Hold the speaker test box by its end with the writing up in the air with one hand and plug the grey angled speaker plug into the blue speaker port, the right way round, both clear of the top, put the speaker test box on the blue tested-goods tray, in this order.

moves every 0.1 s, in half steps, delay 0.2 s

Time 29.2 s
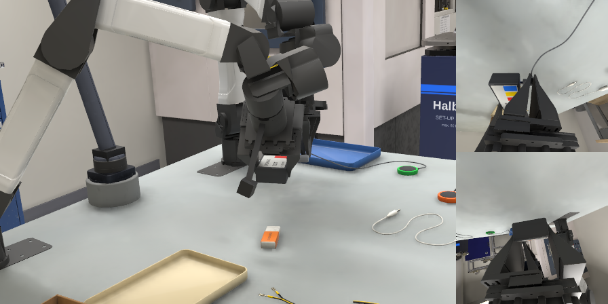C516 R515580498516569570403499522052 L528581517492597478592498461006

hold
hold
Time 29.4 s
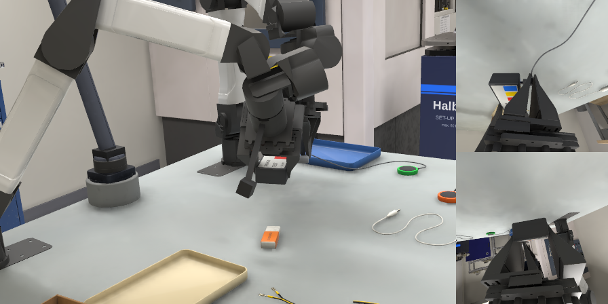C516 R515580498515570570403499522052 L528581517493597477592498462006

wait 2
R617462486489510442500 L416500566518516545500
R598472497492506451500 L434502553506524540500
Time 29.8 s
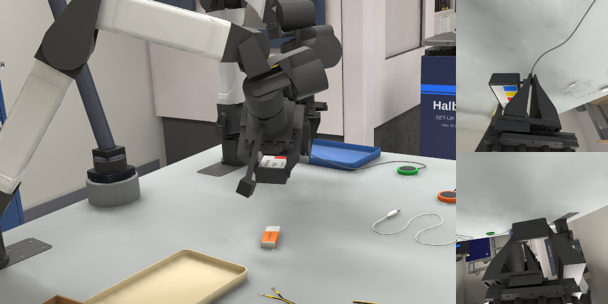C516 R515580498515570570402499522052 L528581517493597477592498462006

R602472493 L434502550508526538500
R606470483492510451500 L424500549516524538500
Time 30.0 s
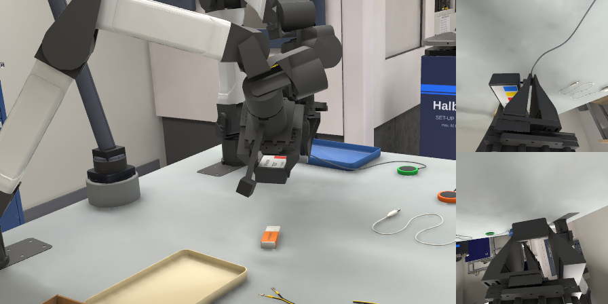C516 R515580499515570570402500521052 L528582518490596475590498457006

R611466477492514448500 L417500551520524534500
R616462476491514446500 L412498553522526532500
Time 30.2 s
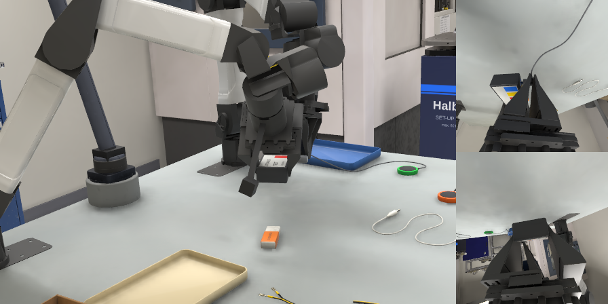C516 R515580499515570570402501520052 L528582518488596474589498454006

R617464477 L410502555525524544500
R617464477 L410504555525522555500
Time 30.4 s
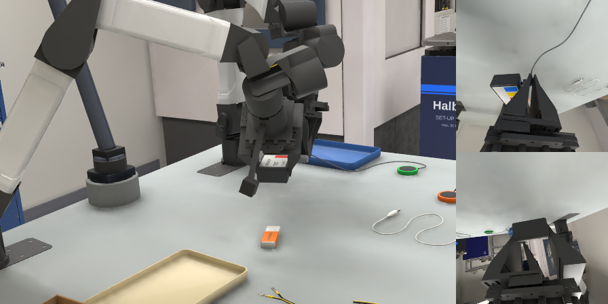C516 R515580499516569570402502520052 L528581518490596475589497454006

L413504558523518551500
L412498562520512542500
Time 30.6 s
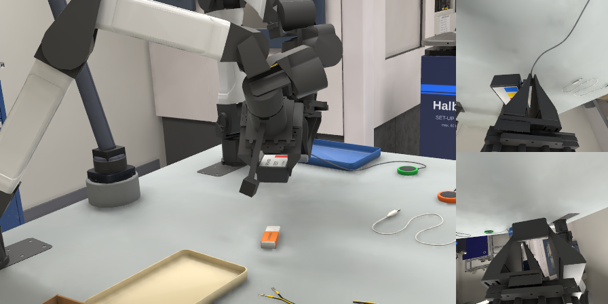C516 R515580498515569570402500521052 L528582517487596476588499452007

R619462481489512442500
R619462479
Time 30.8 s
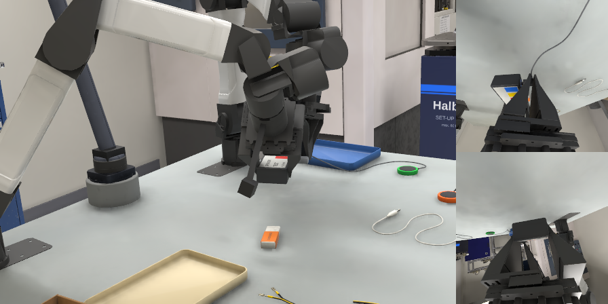C516 R515580499515570570402500521052 L528582517487596475588500452007

L412500556522512541500
hold
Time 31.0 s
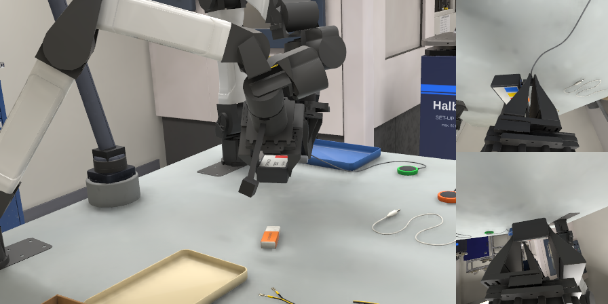C516 R515580499516569570402501521052 L528582518487596475588499452006

hold
R613464479491512446500 L416498555529514534500
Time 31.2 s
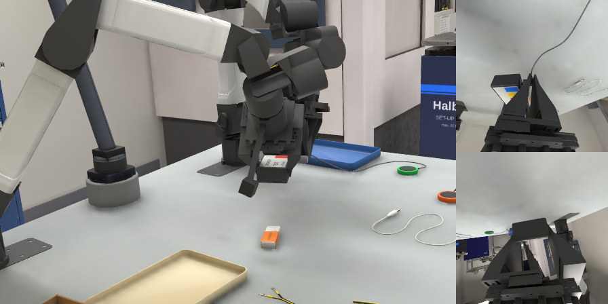C516 R515580499516569570402501521052 L528582518488596476588499453006

R609464480491512449500 L419496552537516525500
R617462477489512445500 L414496553537520525500
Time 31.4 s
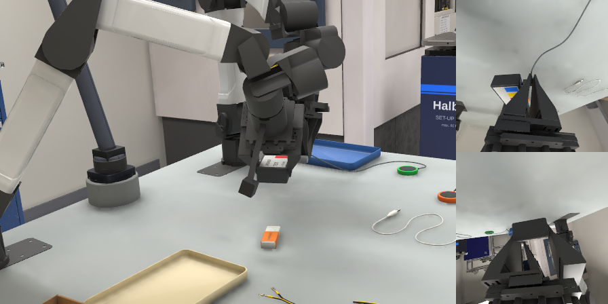C516 R515580499515569571402500521052 L528582518489597476589499454006

R500500500500500500500 L500500500500500500500
hold
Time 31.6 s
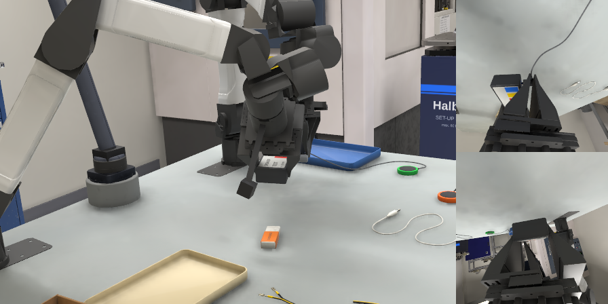C516 R514580499514568572402498521052 L527581517494598480591497459006

hold
hold
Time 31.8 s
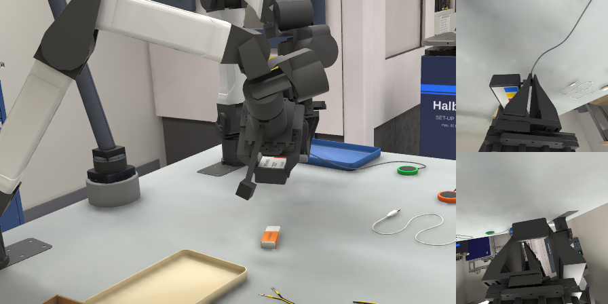C516 R511580499510568573402493520052 L529581516496597476592494461006

hold
hold
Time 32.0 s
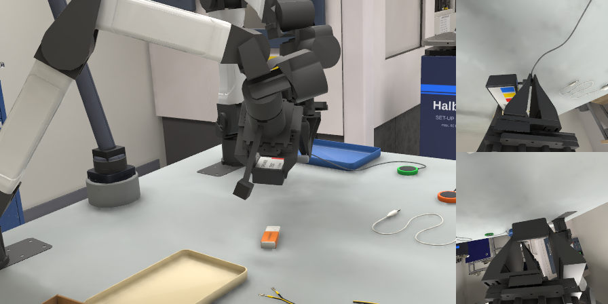C516 R512580499512568572402495520052 L529581516495597477591495459006

hold
hold
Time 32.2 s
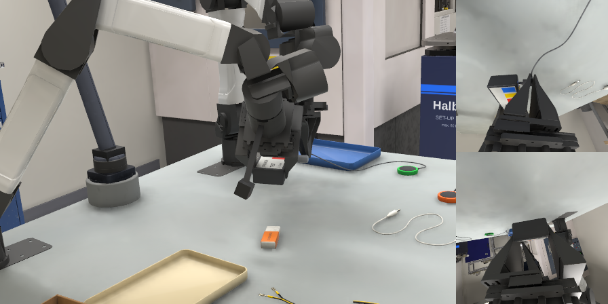C516 R512580499512568572402496520052 L529581517494597478591496458006

L492504506499498513500
L496508504497492520500
L493508504497492520500
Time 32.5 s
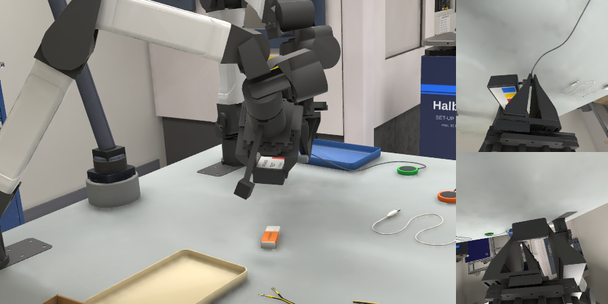C516 R513580499512568572402496520052 L529581517493597477591496458006

hold
hold
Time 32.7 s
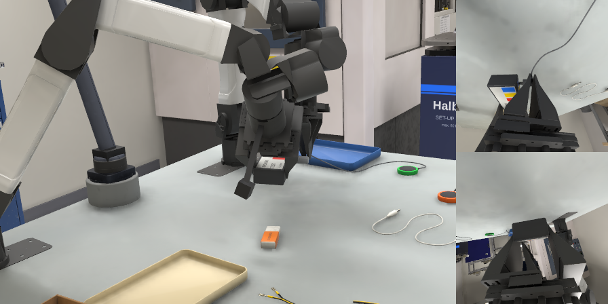C516 R513580499513569572402496521052 L529582517488596475592501461006

hold
hold
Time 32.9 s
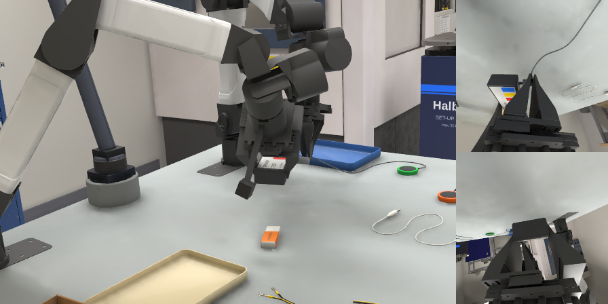C516 R513580499513569572402496521052 L529582517488596475592502462006

L494500503
L497498500
L492498500
L484498502
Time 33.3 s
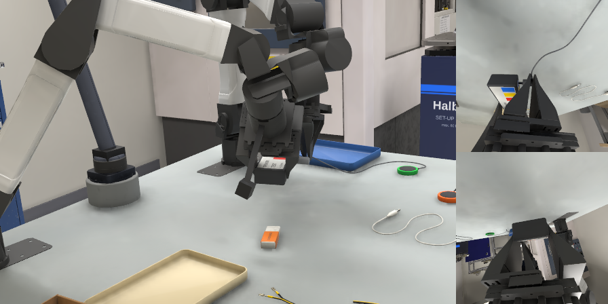C516 R513580499513569572402496521052 L530582517488596475592502462006

L484500502
L483502500
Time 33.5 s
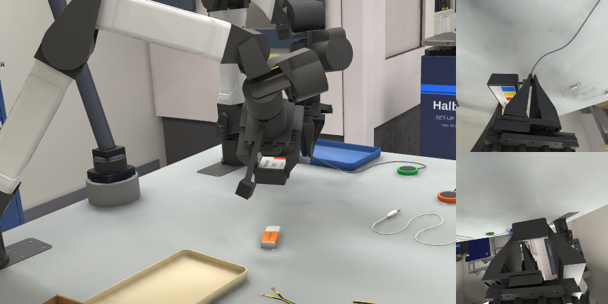C516 R513580499513569572402497521052 L529582516488596476592502461006

L482500502
L482498504
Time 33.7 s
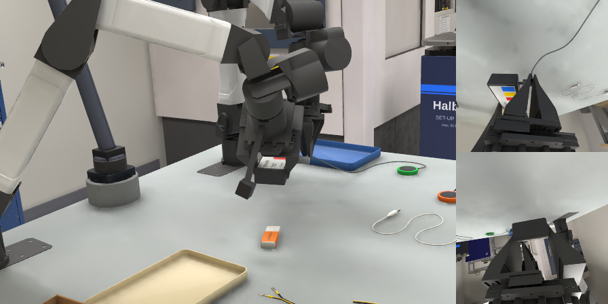C516 R513580499513569572402496521052 L529582516488596476592501461006

hold
hold
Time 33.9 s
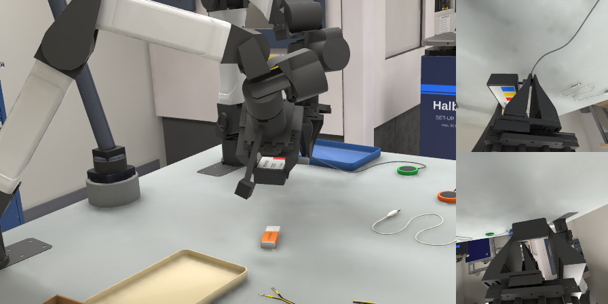C516 R513580499513569572402496521052 L529582516489596476592501461006

hold
hold
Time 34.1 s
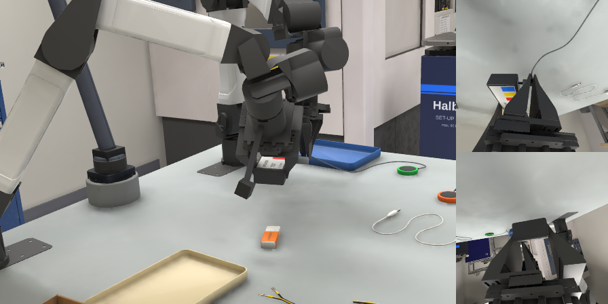C516 R513580499512568572402496521052 L529582517489596476592501461006

hold
L485498504
L486498506
L486500503
L486502500
L486502500
L486502500
hold
L485500504
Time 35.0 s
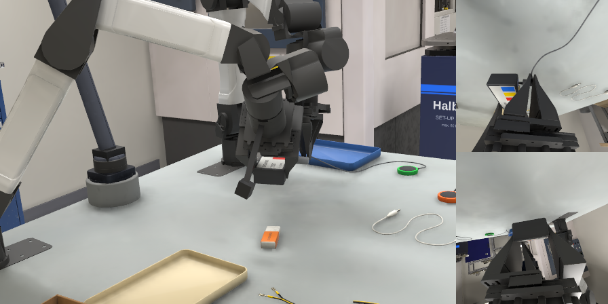C516 R513580499513569572402496521052 L529582516489596476592501461006

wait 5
L483500500
hold
hold
